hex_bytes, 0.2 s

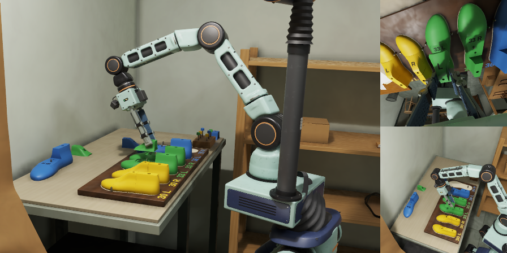R -130 361 1399, 44 87 -23, 29 10 95, 31. Base. Camera 507, 1 22 98, 100 -3 0

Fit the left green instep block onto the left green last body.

8157FF82E800800800FDF800800800
